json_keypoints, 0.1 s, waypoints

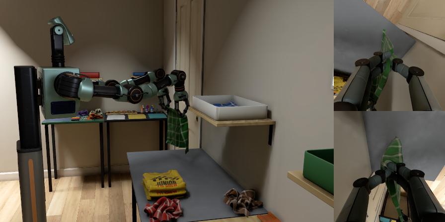R 739 -108 1077, 21 9 -97, -97 17 -19, 0, tips 0 -4 144, 12 4 146, -12 4 147. L 739 113 1077, 21 -8 -97, 95 27 18, 0, tips 0 4 146, 12 -4 147, -12 -3 147. Base. Camera -137 -1629 1413, 44 88 -18, 89 -45 1
{"right": {"points": [713.3, -118.7, 1194.2, 748.3, -109.6, 1079.4, 729.0, -106.2, 1075.5], "thumb": [0.0, -4.0, 144.3], "index": [11.5, 3.5, 145.9], "middle": [-11.5, 4.3, 147.3]}, "left": {"points": [713.8, 123.1, 1194.4, 748.1, 115.8, 1079.2, 729.2, 110.4, 1075.6], "thumb": [0.0, 3.7, 145.8], "index": [11.5, -3.6, 146.8], "middle": [-11.5, -3.2, 147.3]}, "base": [0.0, 0.0, 0.000]}

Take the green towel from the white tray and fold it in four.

{"right": {"points": [713.9, -122.7, 1193.9, 748.5, -113.0, 1079.0, 729.2, -109.3, 1075.2], "thumb": [0.0, 18.3, 130.5], "index": [11.5, -14.2, 136.1], "middle": [-11.5, -15.5, 136.3]}, "left": {"points": [714.2, 125.8, 1194.3, 748.7, 118.4, 1079.1, 729.8, 112.9, 1075.5], "thumb": [0.0, -22.1, 128.7], "index": [11.5, 17.9, 134.9], "middle": [-11.5, 17.9, 134.7]}, "base": [-0.3, -0.7, 0.000]}
